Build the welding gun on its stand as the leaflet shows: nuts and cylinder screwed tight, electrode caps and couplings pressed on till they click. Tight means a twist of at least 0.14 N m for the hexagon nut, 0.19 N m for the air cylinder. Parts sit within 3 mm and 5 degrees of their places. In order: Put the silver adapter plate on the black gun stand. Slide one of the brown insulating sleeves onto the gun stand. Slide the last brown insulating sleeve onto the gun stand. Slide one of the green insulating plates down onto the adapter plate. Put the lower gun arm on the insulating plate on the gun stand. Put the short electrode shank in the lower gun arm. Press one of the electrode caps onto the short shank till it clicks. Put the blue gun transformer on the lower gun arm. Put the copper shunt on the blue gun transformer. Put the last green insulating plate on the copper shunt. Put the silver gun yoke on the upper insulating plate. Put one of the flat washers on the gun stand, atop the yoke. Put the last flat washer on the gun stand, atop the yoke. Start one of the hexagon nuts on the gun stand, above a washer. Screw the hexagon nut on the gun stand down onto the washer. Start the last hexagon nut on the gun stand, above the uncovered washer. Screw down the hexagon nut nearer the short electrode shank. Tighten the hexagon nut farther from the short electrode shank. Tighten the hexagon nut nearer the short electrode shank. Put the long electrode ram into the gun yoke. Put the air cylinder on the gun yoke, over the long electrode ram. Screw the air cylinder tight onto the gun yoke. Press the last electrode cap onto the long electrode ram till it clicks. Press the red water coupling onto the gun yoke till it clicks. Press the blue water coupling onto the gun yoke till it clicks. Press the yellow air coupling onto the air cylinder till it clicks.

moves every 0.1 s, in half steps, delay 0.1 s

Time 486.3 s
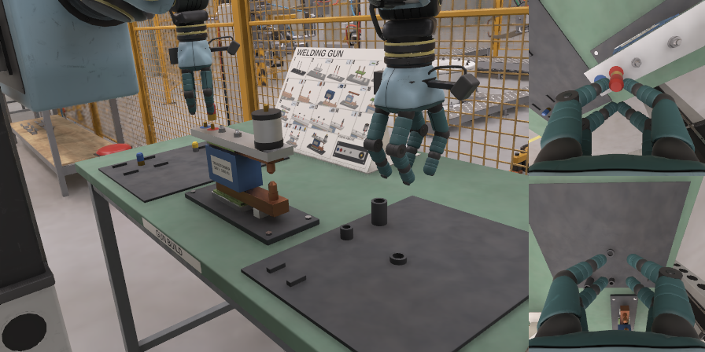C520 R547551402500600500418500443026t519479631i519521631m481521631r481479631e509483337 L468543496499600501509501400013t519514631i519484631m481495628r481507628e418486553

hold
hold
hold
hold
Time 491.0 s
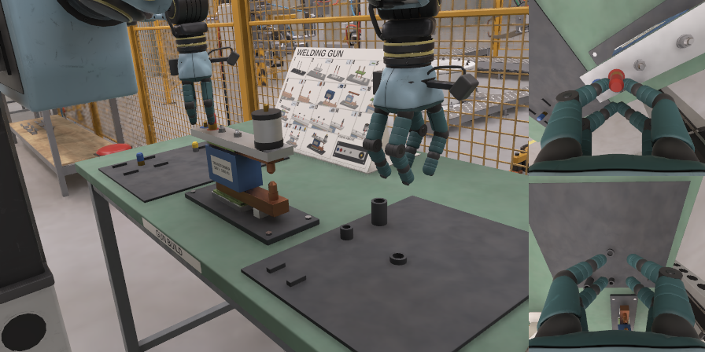C520 R547551402500600501418500443026t519479631i519521631m481521631r481479631e509483337 L467548496500600500509500400013t519514631i519485631m481495627r481506628e417489553

Lt500503500i500497500m500497500r500503500
L496500499t500505500i500495500m500496500r500505500
Lt500509500i500491500m500487502r500512502
Lm500486503r500513502
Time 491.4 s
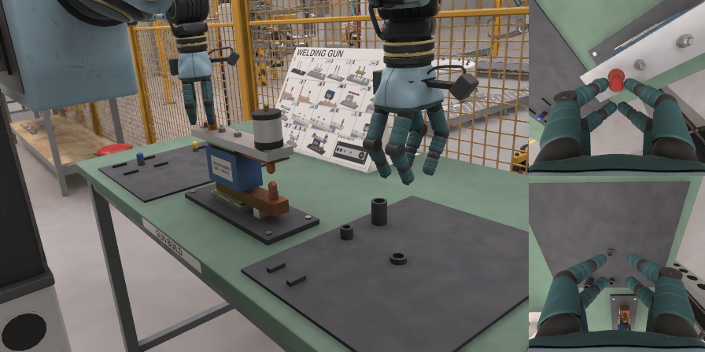C520 R547551402500600501418500443026t519479631i519521631m481521631r481479631e509483337 L467548496500600500509500400021t519518631i519481631m481492628r481510628e417489553

Lt500504500i500496500m500488503r500511502
Lm500492501
Li500501500m500496501r500504501
L497498500
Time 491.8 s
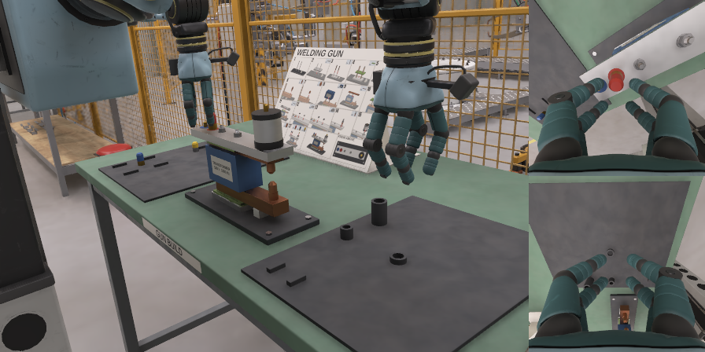C520 R547551402500600501418500443026t519479631i519521631m481521631r481479631e509483337 L467548496500600500509500400032t519524631i519475631m481479631r481521630e417489553

L497490500
L497480500m500499500
L497464500
L497454500
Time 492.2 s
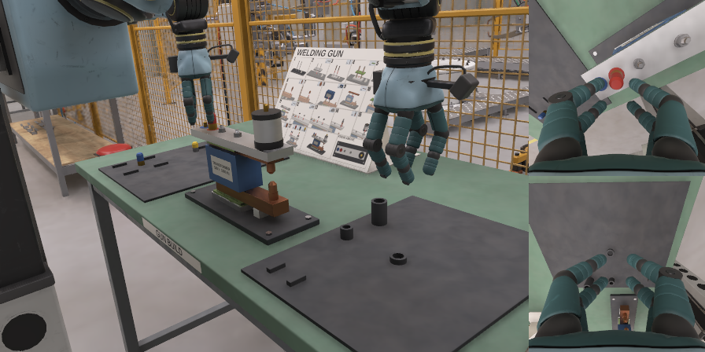C520 R547551402500600501418500443026t519479631i519521631m481521631r481479631e509483337 L467546496500600500509500400031t519524631i519476631m481477631r481523631e417488553

L497462500
hold
hold
hold
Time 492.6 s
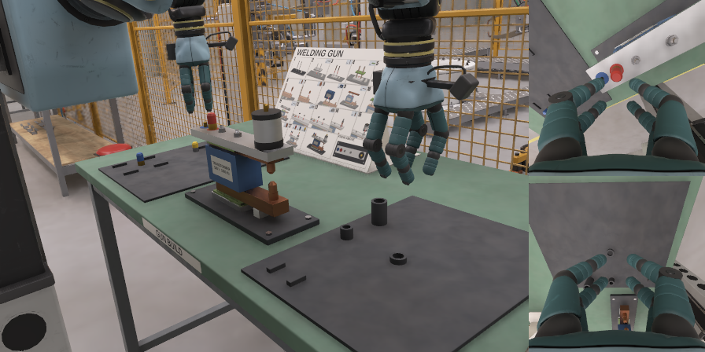C520 R547551402500600501418500443026t519479631i519521631m481521631r481479631e509483337 L467541496500600500509500400031t519524631i519476631m481477631r481523631e417486554

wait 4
L497500500
hold
hold
L489486509
L478476524500502500500
L462492561500506500500
L446522597500508500500e376500516
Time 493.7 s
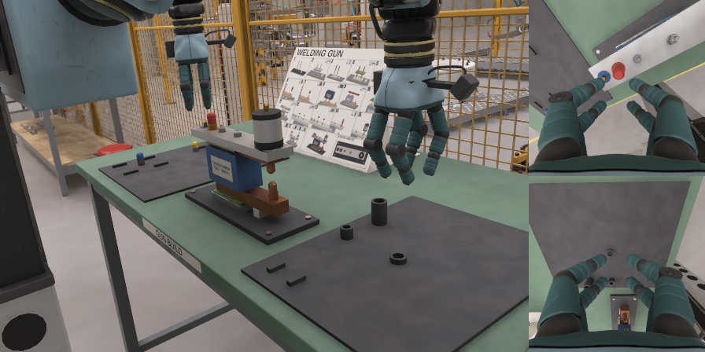C520 R547551402500600501418500443026t519479631i519521631m481521631r481479631e509483337 L466539497500600500508500400031t519524631i519476631m481477631r481523631e415485554

L433546622500510500500
L426556629500512500500
L416558626502512501500
L406558620502512501500
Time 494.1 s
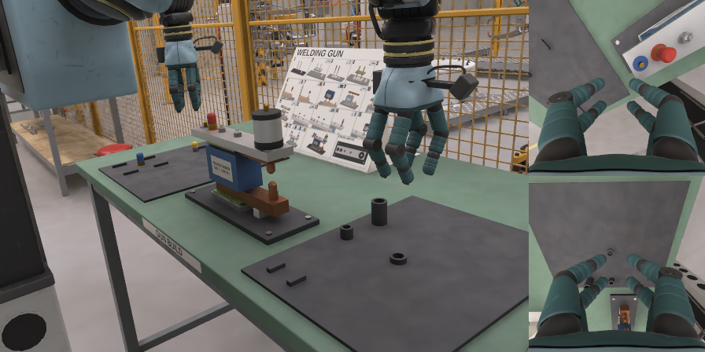C520 R547551403500600501418500443026t519479631i519521631m481521631r481479631e509483337 L457545515500600499503499400031t519524631i519476631m481477631r481523631e392486556

L391558609502512501500
L379558598502512501500
L373558594503512500500
L373558594503512500500e391480425
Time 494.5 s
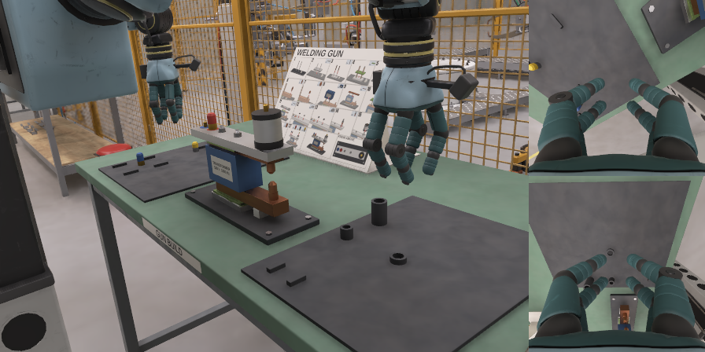C520 R547551403500600501418500443026t519479631i519521631m481521631r481479631e509483337 L440555535500600499496499400031t519524631i519476631m481477631r481523631e366485548

L380558601502512501500e421484435
L391558606502512501500e447488450
L397560611502512501500e469492468
L405560607502512501500e481494482
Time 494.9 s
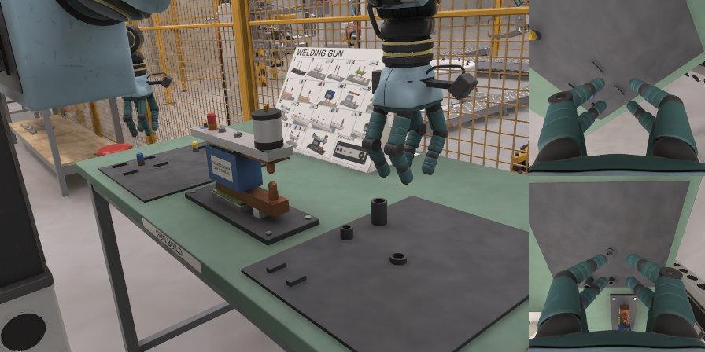C520 R547551402500600501418500443026t519479631i519521631m481521631r481479631e509483337 L420565551501600499489499401031t519524631i519476631m481477631r481523631e350482536

L428560581
L454558548504506501500
L478542521
hold
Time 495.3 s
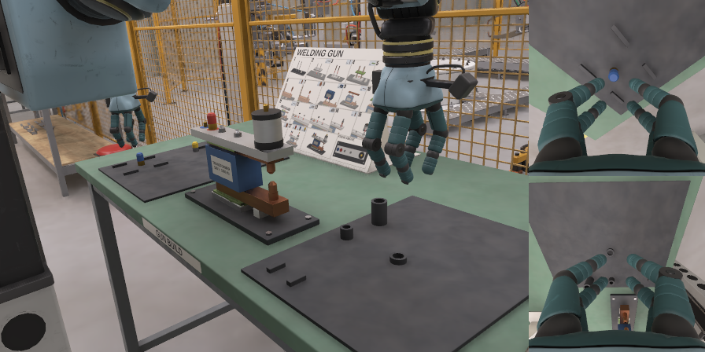C520 R547551403500600500418500443026t519479631i519521631m481521631r481479631e509483337 L407575566500600499483499401031t519524631i519476631m481477631r481523631e349482535

hold
L501500498500500500500
hold
hold
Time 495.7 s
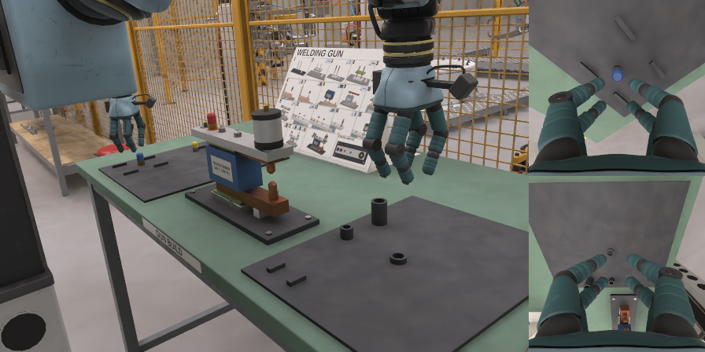C520 R547551403500600500418500443026t519479631i519521631m481521631r481479631e509483337 L406578567500600500483500402031t519524631i519476631m481477631r481523631e349482535

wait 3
L500498497
hold
L500498497
hold
hold
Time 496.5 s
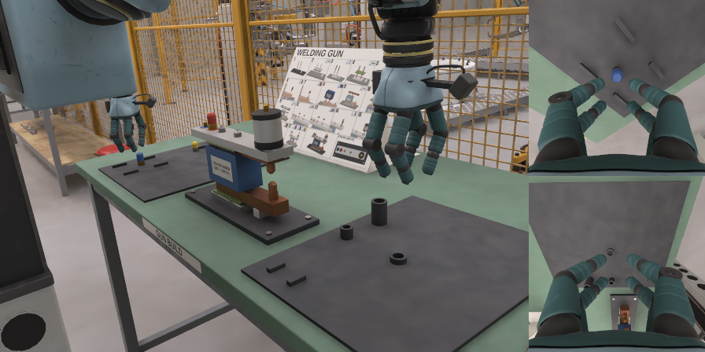C520 R547551403500600500418500443026t519479631i519521631m481521631r481479631e509483337 L406578567500600500483500402031t519524631i519476631m481477631r481523631e349482536

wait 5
L498516499
L498532499
L498538499
L498534499
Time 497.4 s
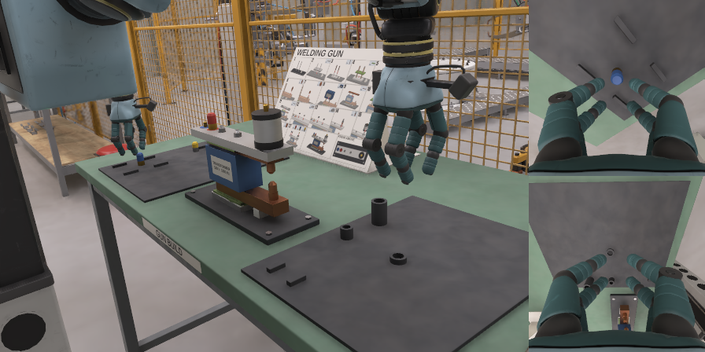C520 R547551403500600500418500443026t519479631i519521631m481521631r481479631e509483337 L406580567500600500483500402031t519524631i519476631m481477631r481523631e350482537

L497524498
L498516499
L497508498500498500500
L498504499
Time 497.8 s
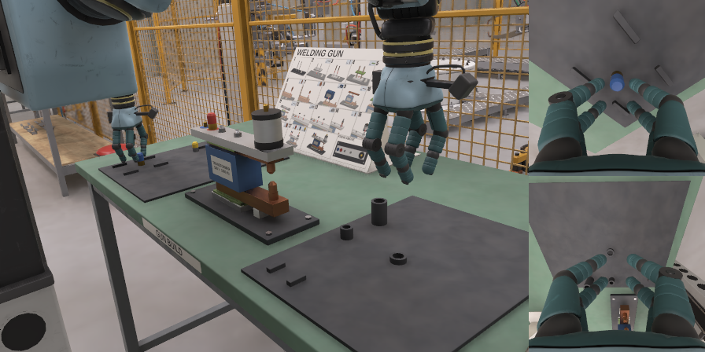C520 R547551403500600500418500443026t519479631i519521631m481521631r481479631e509483337 L406585567500600500483500402031t519524631i519476631m481477631r481523631e353483539

hold
Lt500495500i500506500m500505500r500495500
Lt500489500i500512500m500512500r500489500
Lt500489500r500489500
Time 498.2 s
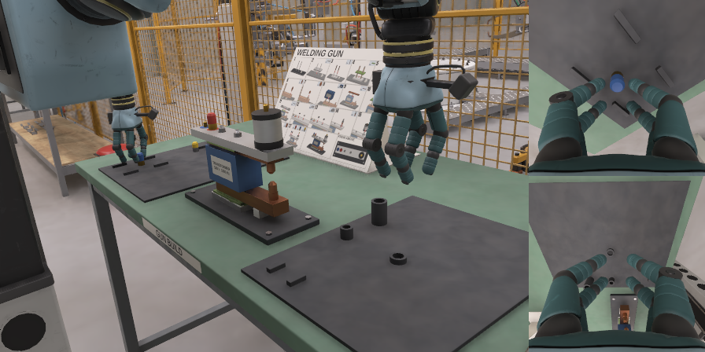C520 R547551403500600500418500443026t519479631i519521631m481521631r481479631e509483337 L406586567500600500483500401027t519521631i519478631m481478631r481521631e353483539

Lt500497500i500505499m500505499r500495499
Lt500495498i500509496m500508497r500492497
Lt500492496i500515493m500511494r500489494
Li500514494m500510495
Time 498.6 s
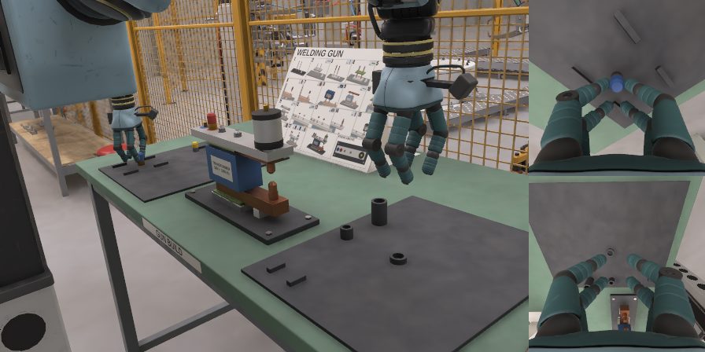C520 R547551403500600500418500443026t519479631i519521631m481521631r481479631e509483337 L406586567500600500483500401015t519516631i519485631m481489630r481511629e353483539

Lt500490497i500514495m500509497r500491497
Lm500505499
Lr500495499
Lm500505498
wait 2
L498490499
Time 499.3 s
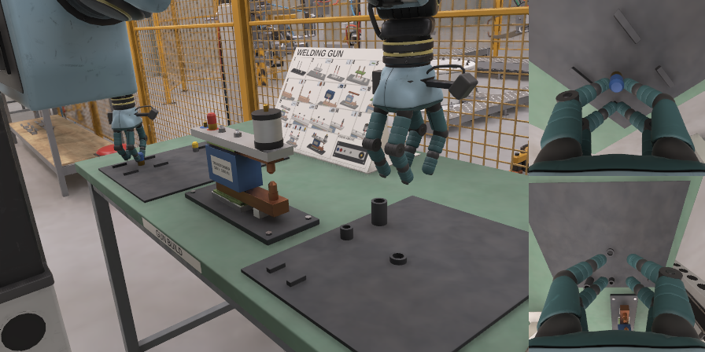C520 R547551403500600500418500443026t519479631i519521631m481521631r481479631e509483337 L406586567500600500483500401014t519514631i519485631m481494628r481506628e353483539

L500478497
L501446496500502500500
L507418490500504500500
L522400476500508500500e470490469
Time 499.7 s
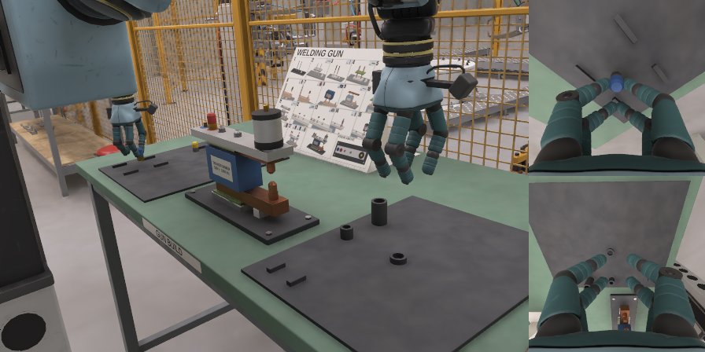C520 R547551403500600500418500443026t519479631i519521631m481521631r481479631e509483337 L406580567500600500483500401014t519514631i519484631m481494628r481506628e351482537

L538400456500516500500e476496475
L563412432500524500500e493502493
L583428414500532500500e514506515
L595442400499538502500
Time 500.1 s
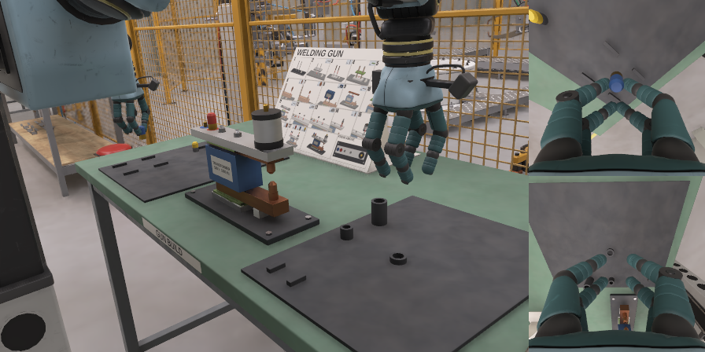C520 R547551403500600500418500443026t519479631i519521631m481521631r481479631e509483337 L414564559500600501473501404014t519514631i519484631m481494628r481506628e347481533

L601448395499540502500
L608448395499540502500
L615448400498540499500
L615448400498540499500
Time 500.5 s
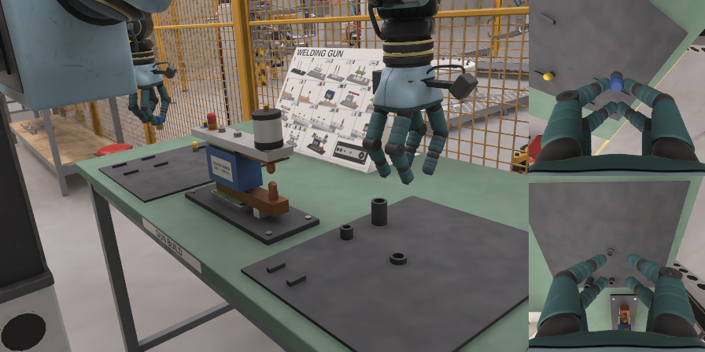C520 R547551403500600500418500443026t519479631i519521631m481521631r481479631e509483337 L431555542499600501452500412014t519514631i519484631m481494628r481506628e355483541

L610450399498540499500
L602450391498540499500
L592450387498540499500e651500543
L589450384498540499500
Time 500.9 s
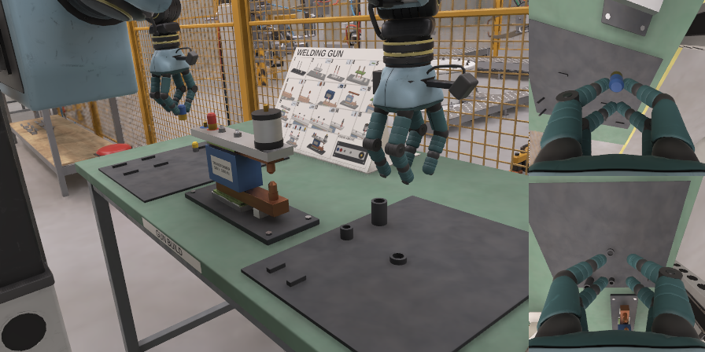C520 R547551403500600500418500443026t519479631i519521631m481521631r481479631e509483337 L450547525500600501433500426014t519514631i519484631m481494628r481506628e377486553

L582456391500538500500
L563484417498530499500
L539512449498518499500
L516520477
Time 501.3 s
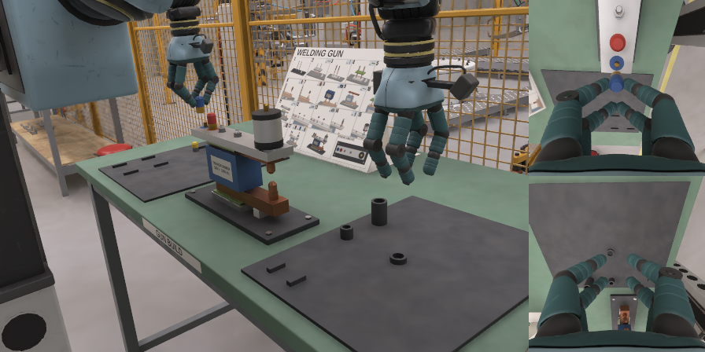C520 R547551402500600500418500443026t519479631i519521631m481521631r481479631e509483337 L464541508499600501419500441014t519514631i519484631m481494628r481506628e402485556

L503514492
hold
hold
hold
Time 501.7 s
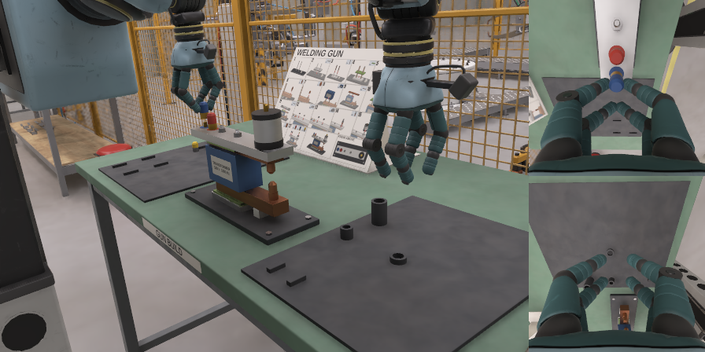C520 R547551402500600500418500443026t519479631i519521631m481521631r481479631e509483337 L465543507500600500418500442014t519514631i519484631m481494628r481506628e407487556

hold
hold
L496500502
hold
hold
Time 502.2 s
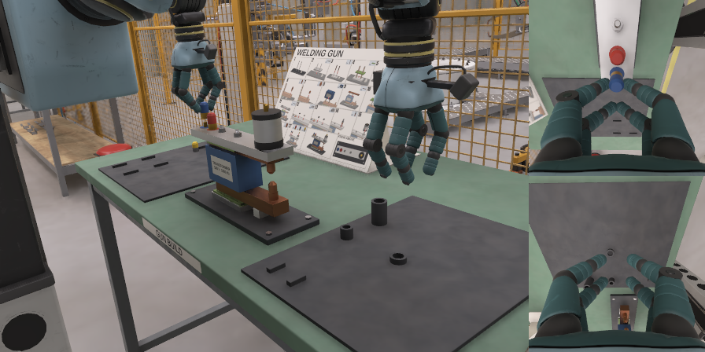C520 R547551402500600501418500443026t519479631i519521631m481521631r481479631e509483337 L465544507500600500418500442014t519514631i519484631m481494628r481506628e406487556

hold
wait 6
L494498501500502500500
L494500501
L494502501
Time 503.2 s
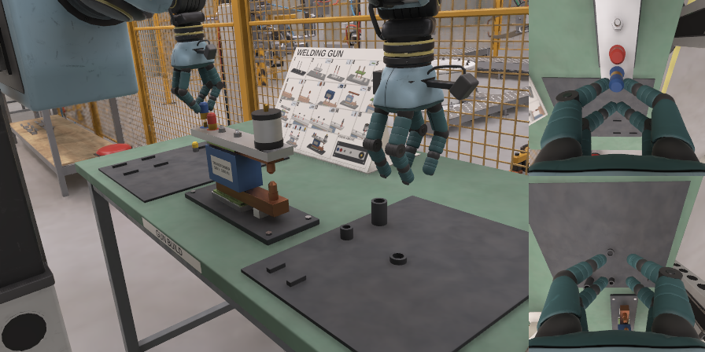C520 R547551402500600501418500443026t519479631i519521631m481521631r481479631e509483337 L465544507500600500418500442014t519514631i519484631m481494628r481506628e406487556

L496506499
L497510500
L497512500
L497512500
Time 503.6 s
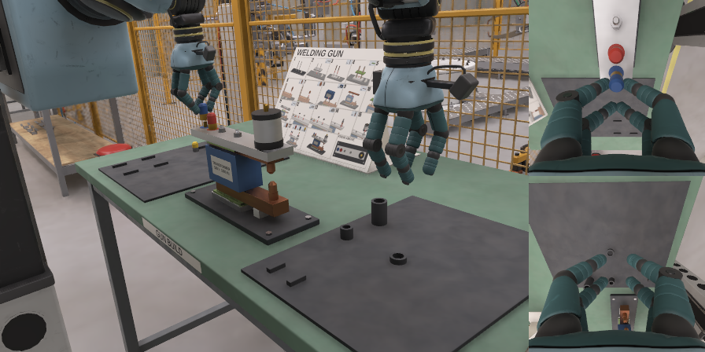C520 R547551402500600501418500443026t519479631i519521631m481521631r481479631e509483337 L465544507500600500418500443014t519514631i519484631m481494628r481506628e406487556

L497510500
L497506500
hold
hold
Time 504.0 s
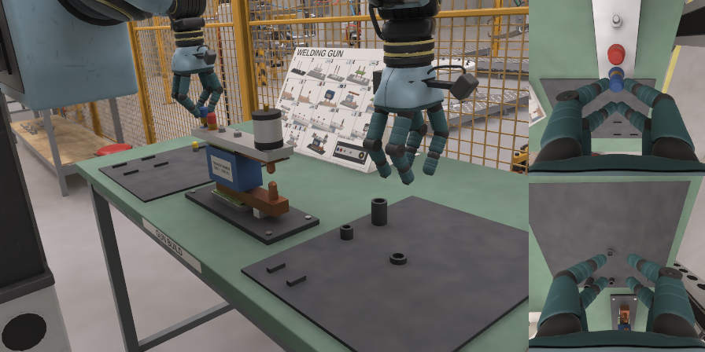C520 R547551402500600501418500443026t519479631i519521631m481521631r481479631e509483337 L465546507500600500418500443014t519514631i519484631m481494628r481506628e406488556

L497508500t500489495i500519492m500509496r500492496
L497514500t500483492i500528486m500517490r500483490
L497516500t500481490i500531483m500520487r500480487
L496516499t500480490i500532482m500521487r500479487
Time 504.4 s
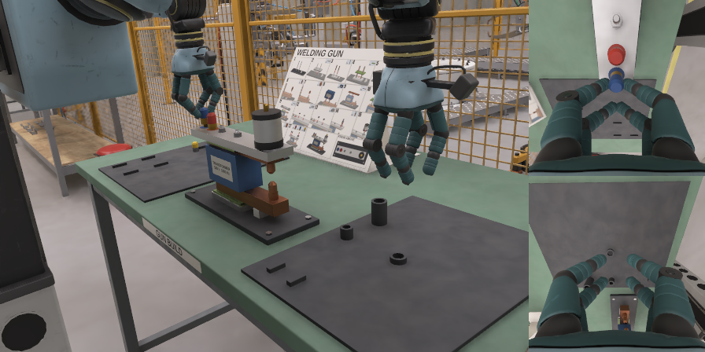C520 R547551402500600501418500443026t519479631i519521631m481521631r481479631e509483337 L465547507500600500418500443013t519513630i519485631m481494628r481506628e405488556

L496516499t500481491
L497518500
hold
hold
